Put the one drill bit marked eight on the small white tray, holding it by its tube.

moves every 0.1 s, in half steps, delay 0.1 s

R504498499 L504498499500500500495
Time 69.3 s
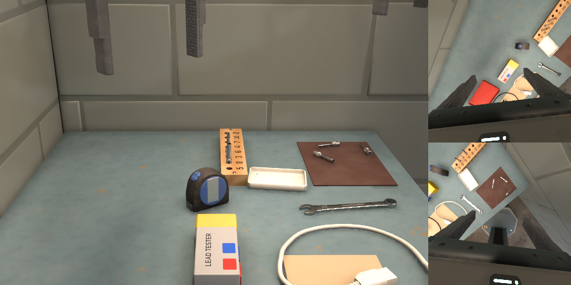C522 R582530478500600500575500566128e638405508 L479537409500600500575500566128e513480332

L506500507500502500500
L511506518500506500483
L520516540500512500500
L532528562500518500483
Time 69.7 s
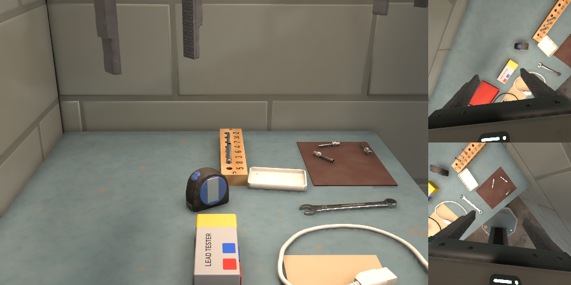C522 R583530478500600500575500566128e638405508 L480538410500600500577500564111e513481332

L542540584500524500500
L548552601500528502483
L553562613500532502500
L556568616500534500483
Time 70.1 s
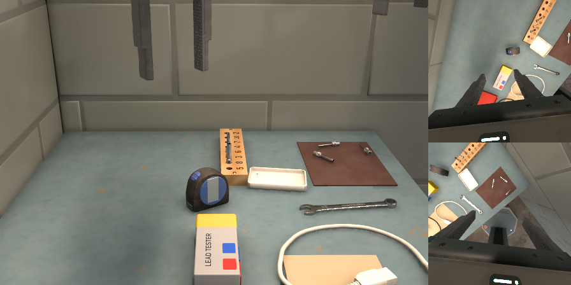C522 R583530478500600500575500566128e638405508 L486546425500600500585500553077e509485342

L555572614500536500500
L552576611502536500484e486544600
L551580607502536501500e492546599
L548584601502534501492e496544600
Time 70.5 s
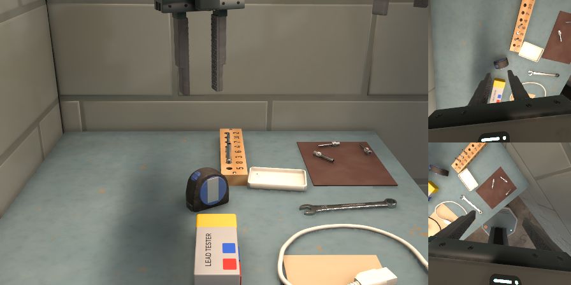C522 R582530478500600500575500566128e637405508 L495559445500600499594500533044e505493359

L546584594500532502500
L540582585500530500500
L534576572502526500500
L529568559502524501500
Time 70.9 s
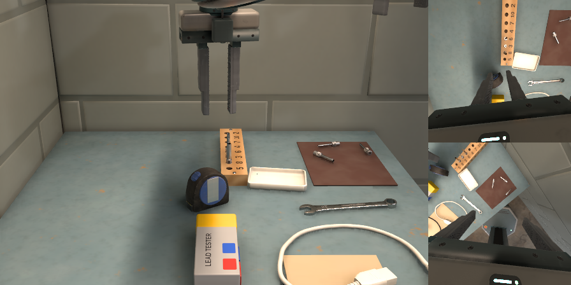C522 R583530478500600500575500566128e637405508 L502574462500600499599500514036e505500376

L524558546502520501500
L519548536502516501500
L515536527502510501500
L511524520500508502500
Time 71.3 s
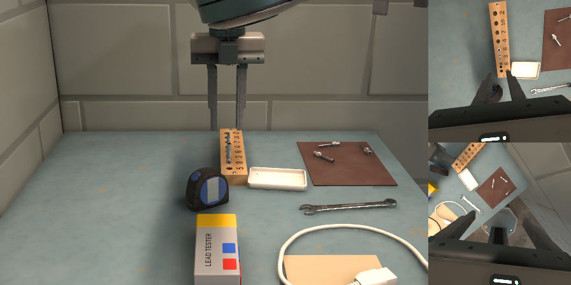C522 R583530478500600500575500566128e637405508 L505584470500600500600500503036e507507385

L509514510
hold
hold
L502498500
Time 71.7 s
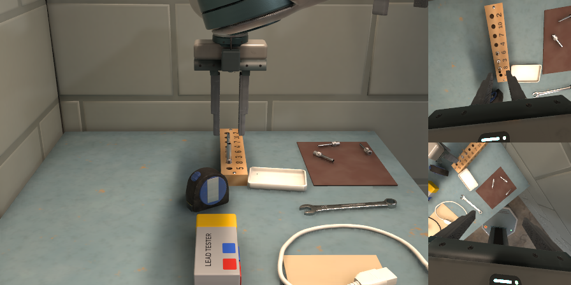C522 R583530478500600500575500566128e637405508 L506587472500600500600500500036e507509387

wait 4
L506494499
hold
hold
hold
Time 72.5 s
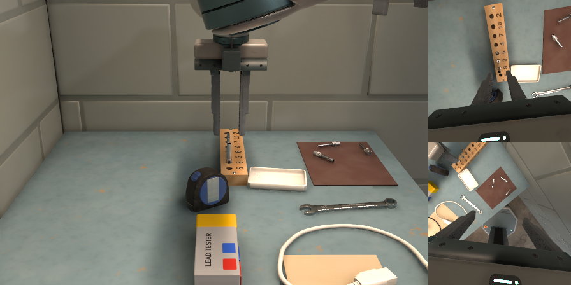C522 R583530478500600500575500566128e637405508 L506587472499600500600501500036e507509387

L502500501
L503510503500500498500
L503524503
L503538503
L500546502
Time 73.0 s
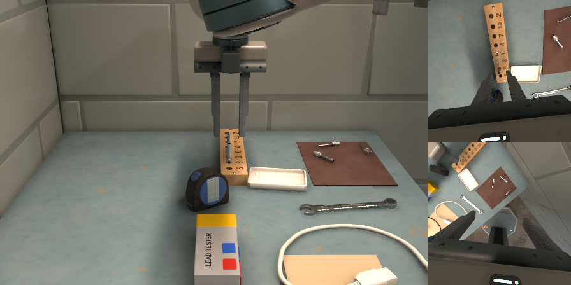C522 R583530478500600500575500566128e637405508 L506589472500600500600500500036e508510388

L502544501
L502536501
L504524501
L502516500
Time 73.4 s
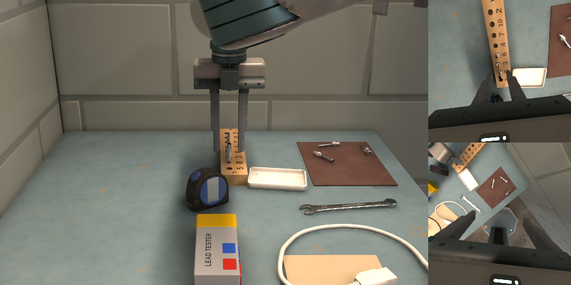C522 R582530478500600500575500566128e637405508 L506597472501600500600499500036e509513389

hold
hold
hold
L504498499502500500464
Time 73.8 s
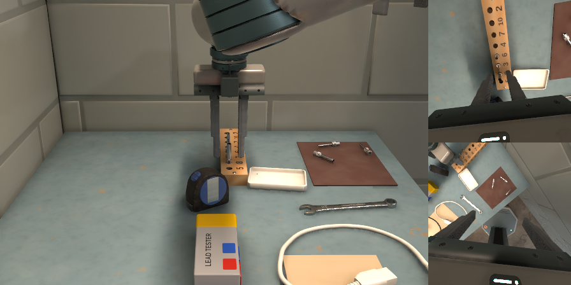C522 R583530478500600500575500566128e637405508 L506599472501600500600499500036e510514389

hold
hold
L502496500
hold
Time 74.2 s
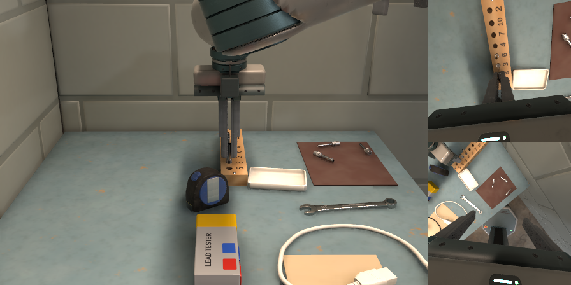C522 R583530478500600500575500566128e637405508 L506599472501600500600499500007e510515389

hold
L502490500499500502500
L502480500
L504462499
L510450498
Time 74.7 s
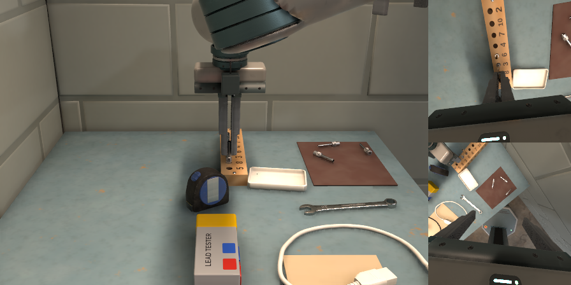C522 R583530478500600500575500566128e637405508 L506597472500600500600500500007e509514389

L535454485e491478488
L566468473
L591490461
L599508457
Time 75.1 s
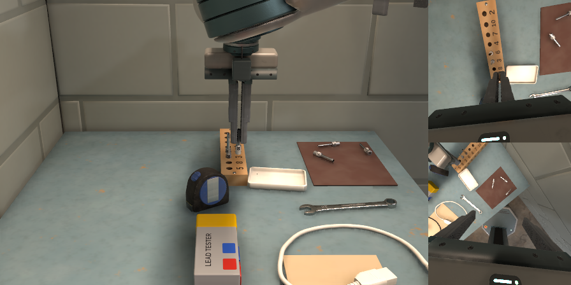C522 R582530478500600500575500566128e637405508 L512590470499600500600501500007e508511386

L589524461
L571532470
L547532482
L529524491
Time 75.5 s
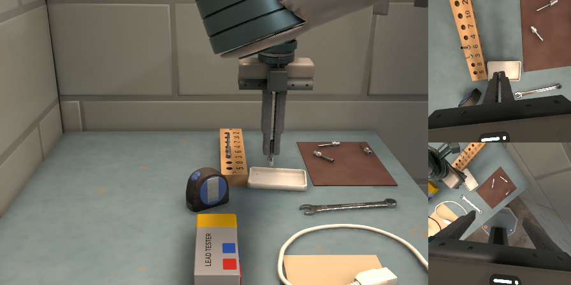C522 R583530478500600500575500566128e637405508 L527595464500600500600500500007e509514382

L515514494
hold
L504500499
hold
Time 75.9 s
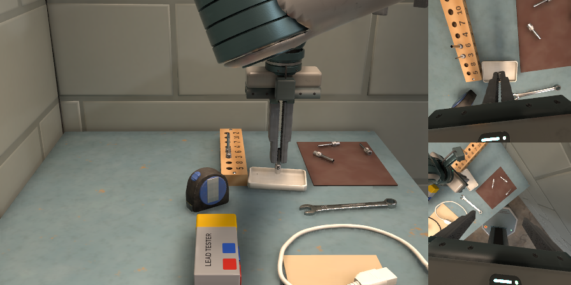C522 R582530478500600500575500566128e637405508 L529597463500600500600500500007e510516382

hold
L502504500
L502512500
L502518500
L502520500
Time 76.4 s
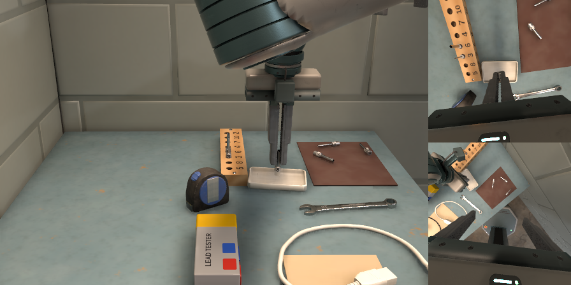C522 R583530478500600500575500566128e637405508 L529599463500600500600500500007e510516382

L502516500
L504510499
hold
hold
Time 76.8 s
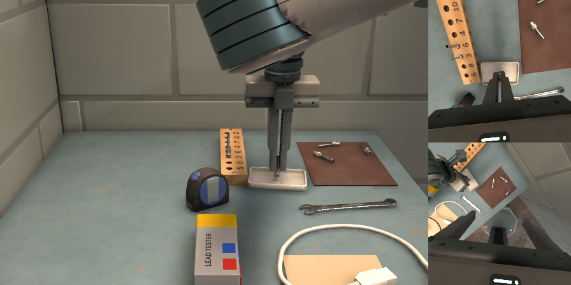C522 R583530478500600500575500566128e637405508 L529602463500600500600500500007e510518382

L504502501500500500529
hold
L502500500
L502496500
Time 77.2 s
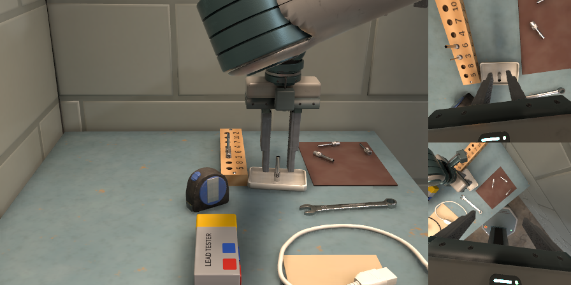C522 R582530478500600500575500566128e637405508 L529602463500600500600500500036e511518382

L502490500
L502482500
L502466500
L502446500
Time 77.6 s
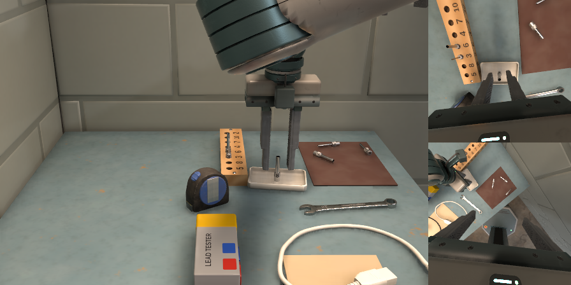C522 R583530478500600500575500566128e637405508 L529601463500600500600500500036e510518382

L502424500
L504406499e484454502
L504406499
L504424499
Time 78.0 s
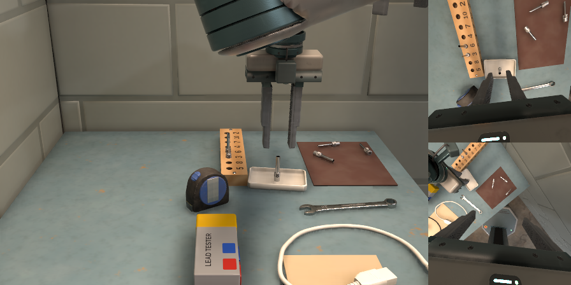C522 R582530478500600500575500566128e637405508 L529588463500600500600500500036e508513381

L504450499
hold
hold
hold
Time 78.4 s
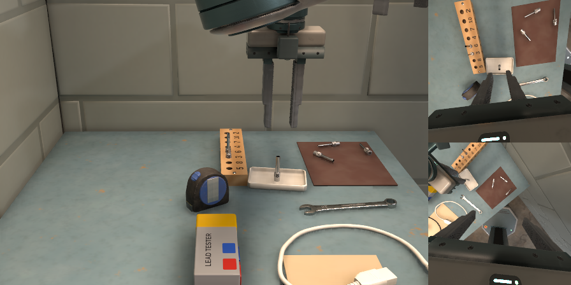C522 R583530478500600500575500566128e637405508 L529580463500600500600500500036e507508381

hold
hold
hold
hold
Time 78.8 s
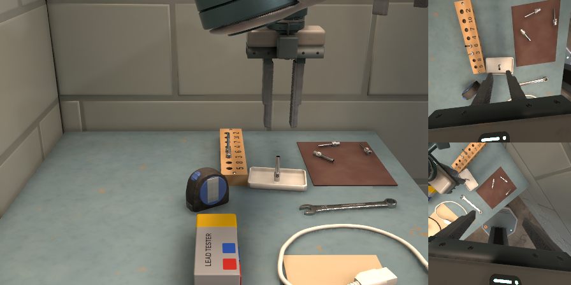C522 R583530478500600500575500566128e637405508 L529580463500600500600500500036e507508381

hold
hold
hold
hold
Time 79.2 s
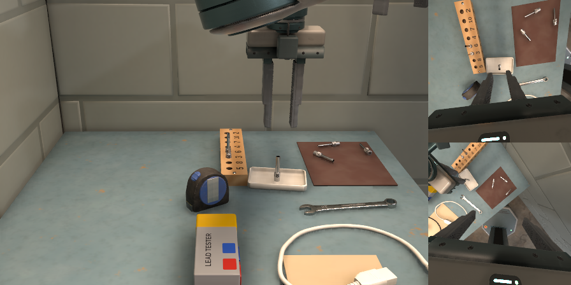C522 R583530478500600500575500566128e637405508 L529580463500600500600500500036e507508381

done
